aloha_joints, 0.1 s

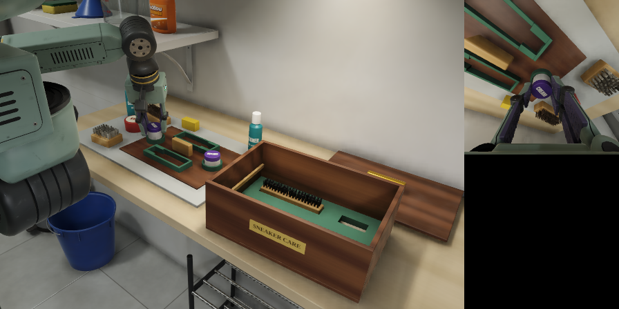R joints -92 96 78 125 96 90 109, 625 236 59, 26 20 -94, -62 79 0, 34. Torso joints 600. Base. Camera 72 -437 462, 69 53 -49, 62 -79 3
[-1.611, 1.684, 1.362, 2.183, 1.674, 1.568, 1.899, 0.29, 0.600, 0.000, 0.000, 0.000]

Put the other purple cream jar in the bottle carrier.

[-1.580, 1.681, 1.367, 2.105, 1.602, 1.595, 1.946, 0.00, 0.600, 0.000, 0.000, 0.000]
